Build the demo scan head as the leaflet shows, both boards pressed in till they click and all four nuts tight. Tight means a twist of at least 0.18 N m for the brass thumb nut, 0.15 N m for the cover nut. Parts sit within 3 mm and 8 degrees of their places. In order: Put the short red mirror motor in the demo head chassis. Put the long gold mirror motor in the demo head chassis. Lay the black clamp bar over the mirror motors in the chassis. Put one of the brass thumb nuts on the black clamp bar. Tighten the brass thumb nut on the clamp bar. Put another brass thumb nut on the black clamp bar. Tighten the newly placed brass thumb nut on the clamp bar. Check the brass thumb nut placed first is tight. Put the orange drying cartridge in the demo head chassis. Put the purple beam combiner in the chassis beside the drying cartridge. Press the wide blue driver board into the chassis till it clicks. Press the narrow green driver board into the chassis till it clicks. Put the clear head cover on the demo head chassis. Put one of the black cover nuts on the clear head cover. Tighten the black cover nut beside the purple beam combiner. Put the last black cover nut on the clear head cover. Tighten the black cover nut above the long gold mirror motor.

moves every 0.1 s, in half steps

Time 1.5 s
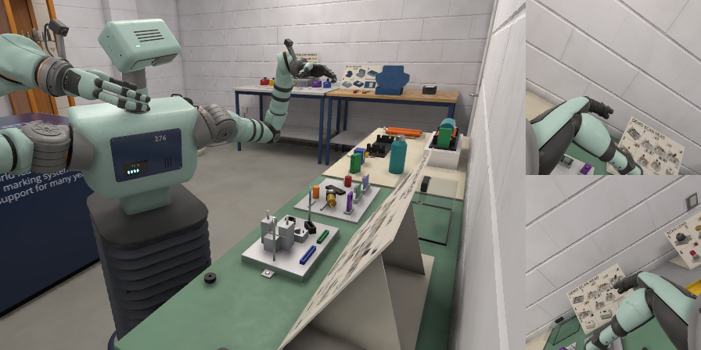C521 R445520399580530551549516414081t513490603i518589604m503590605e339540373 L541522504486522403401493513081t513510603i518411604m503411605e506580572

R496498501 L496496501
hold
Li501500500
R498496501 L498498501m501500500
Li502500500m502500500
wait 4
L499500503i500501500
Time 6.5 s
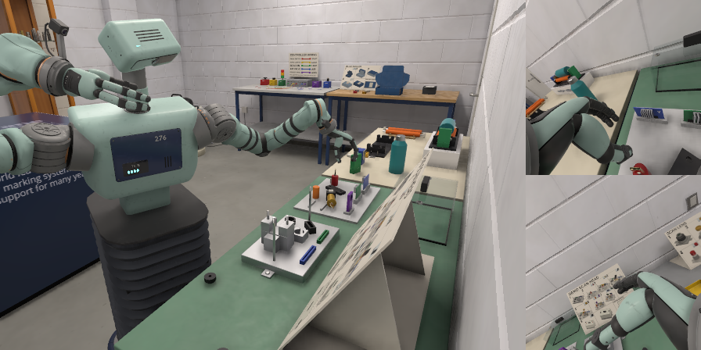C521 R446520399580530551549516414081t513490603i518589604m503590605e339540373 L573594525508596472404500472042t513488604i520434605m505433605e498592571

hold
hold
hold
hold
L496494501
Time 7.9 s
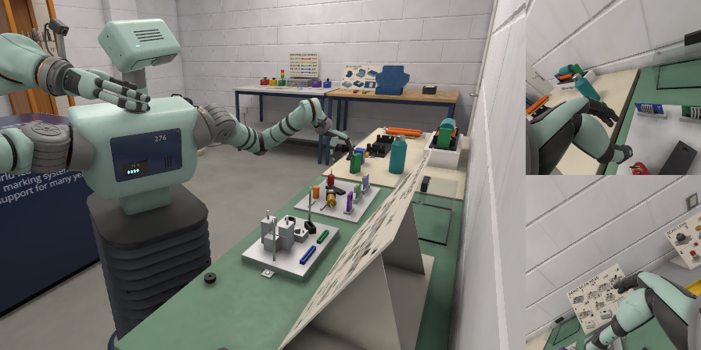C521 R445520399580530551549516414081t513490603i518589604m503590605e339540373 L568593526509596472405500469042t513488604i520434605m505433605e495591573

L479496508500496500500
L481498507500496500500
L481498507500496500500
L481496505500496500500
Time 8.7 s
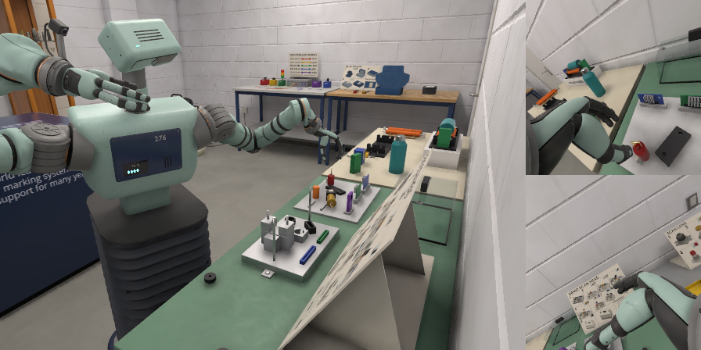C521 R445520399580530551549516414081t513490603i518589604m503590605e339540373 L560593528511596473407500463042t513488604i520434605m505433605e488590577

L481496505500496500500e489502504
L488496502
L494498502
hold
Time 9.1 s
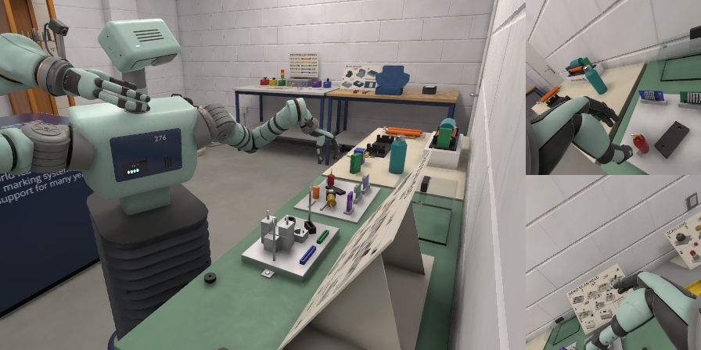C521 R445520399580530551549516414081t513490603i518589604m503590605e339540373 L558593529511596473408500462042t513488604i520434605m505433605e487590577

hold
hold
L499510498500498500500t500499500
L502524495t501489499i500505500m500504500
L503536490500498500500t500498500i500502500m500502500
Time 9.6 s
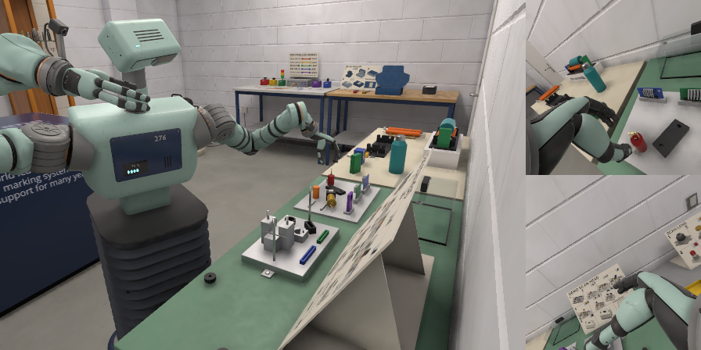C521 R445520399580530551549516414081t513490603i518589604m503590605e339540373 L558597528511596473408500461035t513483604i520436605m505435605e486592577

L504542488t500492499i500504500m500504500
L504540488498498501500t499503500i501500500m500501500e494538479
L503536490i501500500
L502530493i500499500
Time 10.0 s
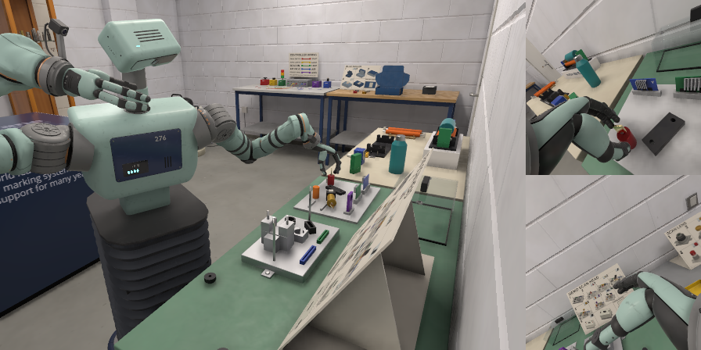C521 R445520399580530551549516414081t513490603i518589604m503590605e339540373 L560607525511596473409499460034t513484604i521437605m505437605e485600572

L500522494
L499510496
hold
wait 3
Lt500495500i500505500m500504500
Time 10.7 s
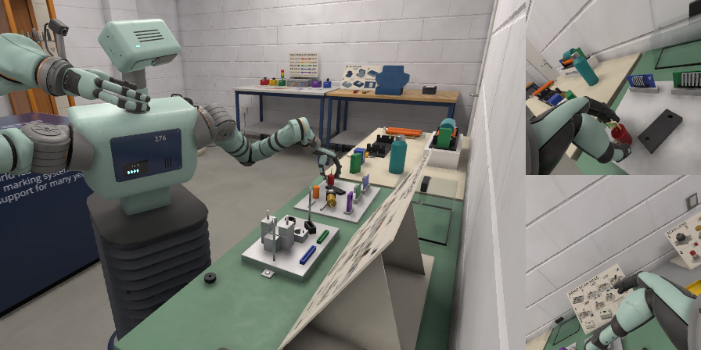C521 R445520399581530551549516414081t513490603i518589604m503590605e339540373 L560609525511596473409499460036t512485604i520436605m505437605e484602571

hold
Lm500504500
Lt500497500i500505500m500504500
Lt500497500m500504500
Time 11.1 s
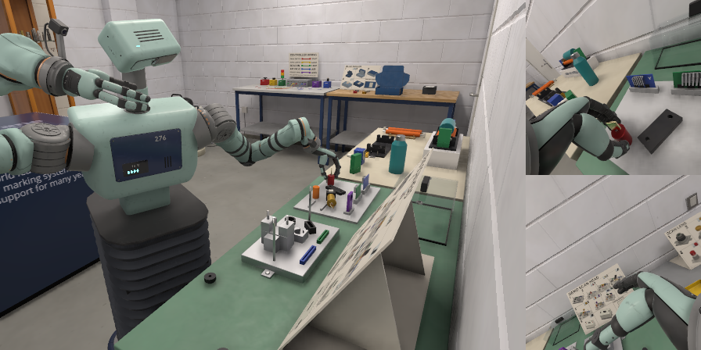C521 R445520399580530551549516414081t513490603i518589604m503590605e339540373 L560609525511596473409499460025t513480604i520443605m505442605e484602571

Li500505500m500504500
Lt500497500i500505500m500504500
Lt500497500i500501500m500504500
Lt500502501i500499500m500504501
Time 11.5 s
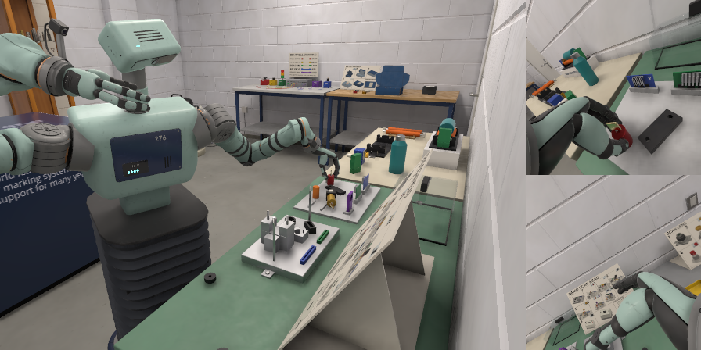C521 R445520399580530551549516414081t513490603i518589604m503590605e339540373 L560609525511596473409499460020t513478604i520445606m505446605e484602571

Lt500499500i500502500m501500500
Lt501494499i499505499m500501499
Lt501495499i499504499m500500499
L498488501t500494499i499504499m500502499
L498470501
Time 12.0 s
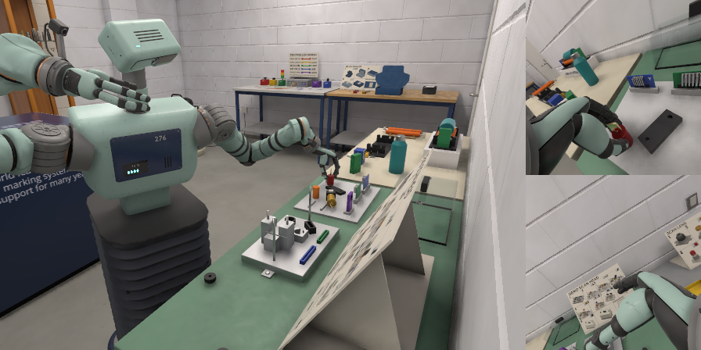C521 R445520399580530551549516414081t513490603i518589604m503590605e339540373 L560609524511596473409499460019t513478605i520446605m505446605e484602571

L497460499
L494460496500502500500i500504499
L486466486500508500500t501493498m499503499
L477472472500512500500t502492498i500505499e514486503
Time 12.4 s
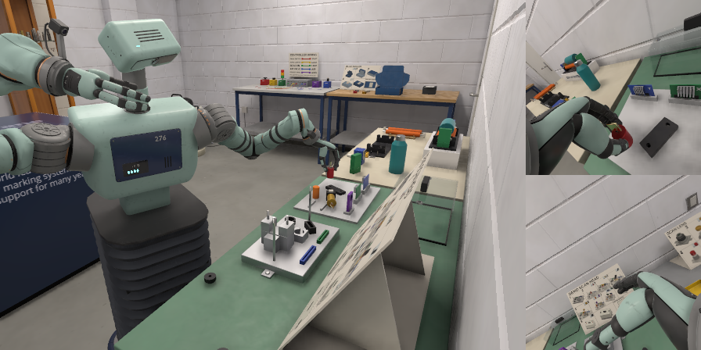C521 R445520399580530551549516414081t513490603i518589604m503590605e339540373 L558601523511596473407499462019t512478604i520447606m506447605e488595574

L473478467500514500500i499505499m500504499e513488501
L476480470500512500500m500503499
L478480474500512500500
L472478472500514500500
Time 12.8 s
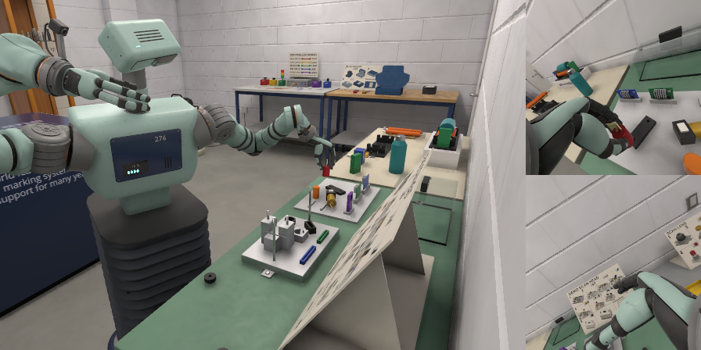C521 R445520399580530551549516414081t513490603i518589604m503590605e339540373 L553597516508596472404500471018t513477604i520446606m505447605e490592575

L472480472500512500500
L476482475500512500500
L483480489499506498500e500432528
Re498500501 L490480495499502498500e483330562
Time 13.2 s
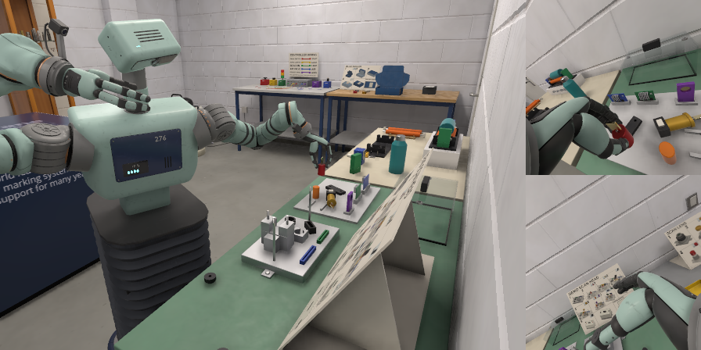C521 R446520399580530551549516414081t513490603i518589604m503590605e339540373 L549593511507596472402500478018t513477604i520446606m505447605e492583579

L486490486498508501500e484280549
L485498482497510503500e493344515
L491496486499506503500e500422500
Le500468500
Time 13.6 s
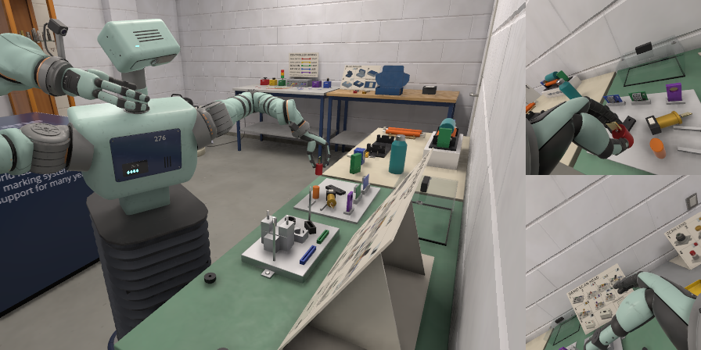C521 R445520399581530551549516414081t513490603i518589604m503590605e339540373 L546592508504596471401499483018t513477604i520446606m505448605e490549585

L498496501498502501500
hold
hold
L504492483500504500500e524506489
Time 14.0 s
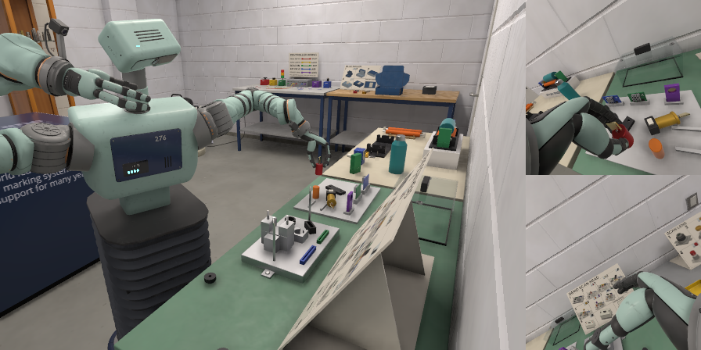C521 R445520399580530551549516414081t513490603i518589604m503590605e339540373 L546592508503596471401499484018t513477604i520446606m505448605e490549585

L513486459500508500500e551516477
L521480437499514498500t500492498i499506498e571528463
L526476422499518498500e584530450
L528472415500520500500e587520440
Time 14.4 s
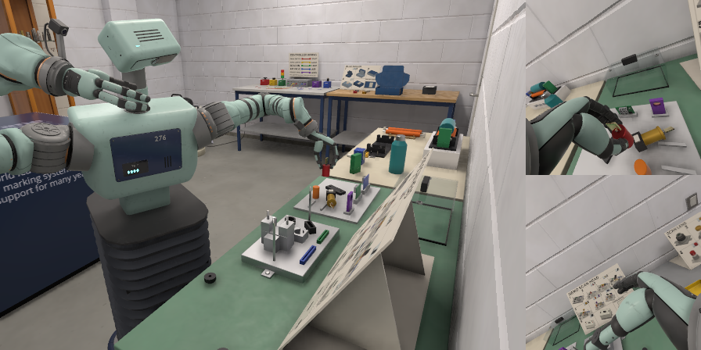C521 R445520399581530551549516414081t513490603i518589604m503590605e339540373 L550589497501596471400499492018t512477604i520447606m505448605e504554577

L525470412500520500500e579494437
L515472407499522498500e567466434
L502474408499524498500
L484474410497528499500
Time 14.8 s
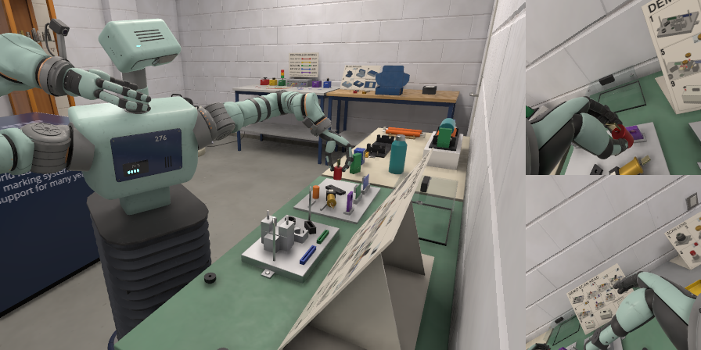C521 R446520399581530551549516414081t513490603i518589604m503590605e339540373 L555584474496596472401499511018t512477604i520447606m505447605e520548563

L467476412497530499500
L455480414497532499500
L446484418497534499500
L440490420498532501500
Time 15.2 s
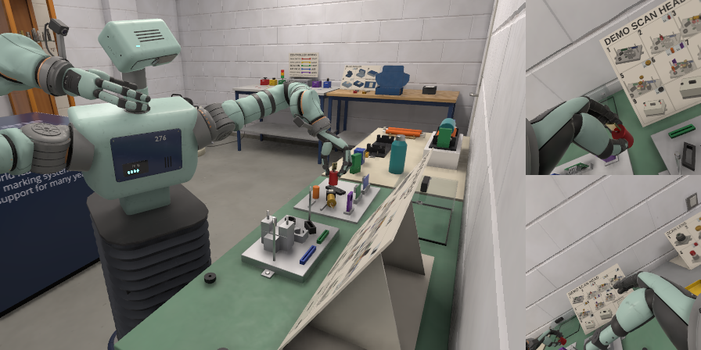C521 R445520399581530551549516414081t513490603i518589604m503590605e339540373 L546580454490596473406499534018t512477604i520447606m505447605e526538550

L440498424498532501500
L441512432498530501500
L440528441498528501500
L440544452498524501500
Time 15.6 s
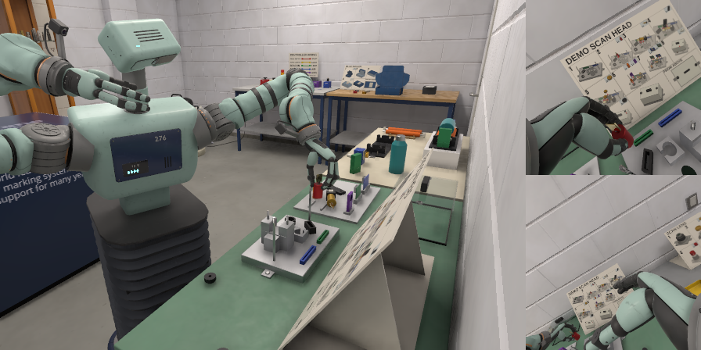C521 R445520399581530551549516414081t513490603i518589604m503590605e339540373 L534583439484596476416500554018t512477604i520447606m505447605e529528536

L442556460498522501500e507480438
L450554469498518501500
L461546480498514501500
L475540490499508503500
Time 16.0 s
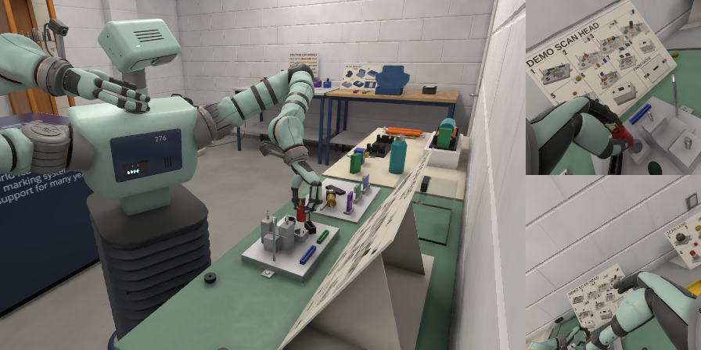C521 R445520399581530551549516414081t513490603i518589604m503590605e339540373 L523595431482596478424500565018t512477604i520447606m505447605e530524523

L488532496499504503500
L496516501
L499504503
L497498503t502492499
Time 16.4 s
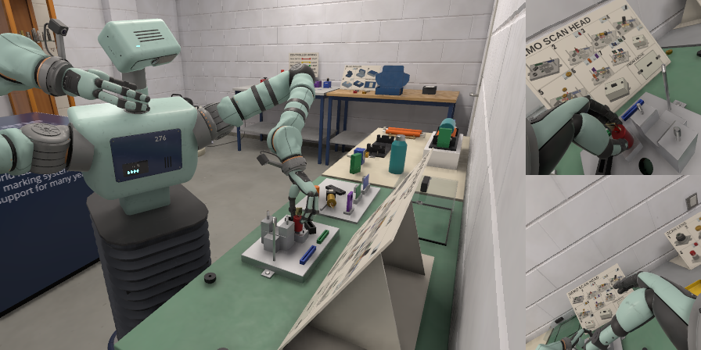C521 R445520399581530551549516414081t513490603i518589604m503590605e339540373 L522600430480596478425500566018t512477604i520447606m505447605e530525520

hold
hold
hold
L502498499503498497500
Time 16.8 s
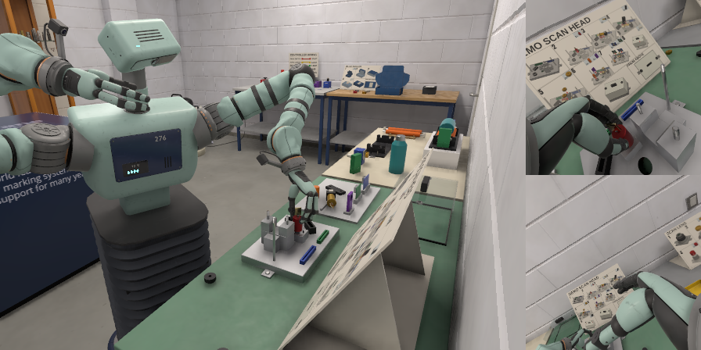C521 R445520399581530551549516414081t513490603i518589604m503590605e339540373 L522600431480596478425500566018t512478605i520447606m505448605e530525521

L504498499508498493500
L502496499
L500496500501500497500
L499496503
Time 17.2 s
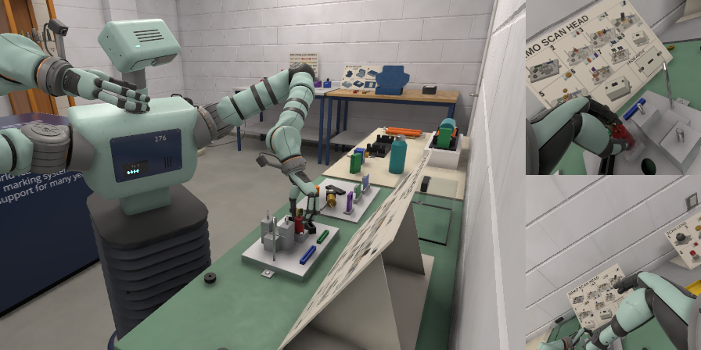C521 R445520399581530551549516414081t513490603i518589604m503590605e339540373 L523600430483597481424500565018t512478605i520447606m505448605e530524518

hold
hold
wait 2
L499498503
L499502503
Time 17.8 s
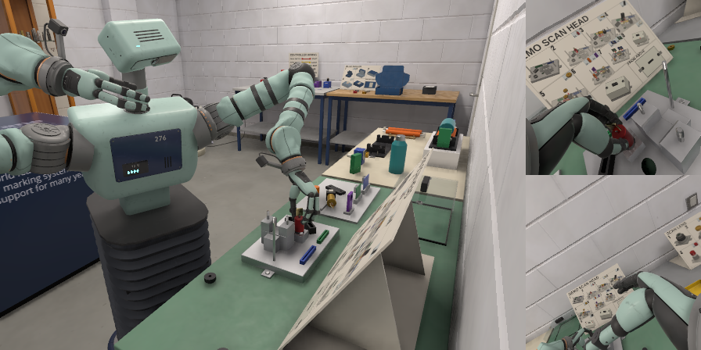C521 R445520399581530551549516414081t513490603i518589604m503590605e339540373 L523600430484597481424500565018t512478605i520447606m505448605e530524518

L498502501
L498500501
L500500500
L501500502
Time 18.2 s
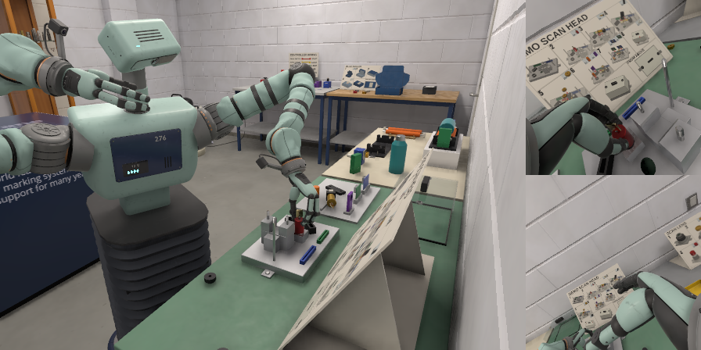C521 R445520399581530551549516414081t513490603i518589604m503590605e339540373 L523601430484597481424500565018t512478605i520447606m505448605e530524518

L500498504501498502500t502491498i499505499m500502500
L498498505501494502500
L495498504500490500500
L496498501499498498500
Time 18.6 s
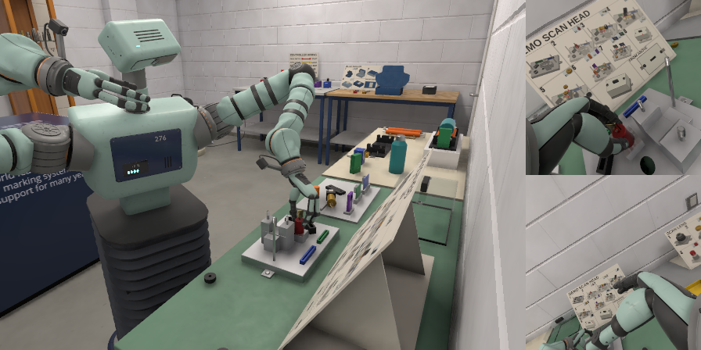C521 R445520399580530551549516414081t513490603i518589604m503590605e339540373 L523601431484597481422499562018t513477605i520446606m505447605e530524517

L497498499499510498500
L499498498500514500500
L500498500500514500500
L499500503500502500500
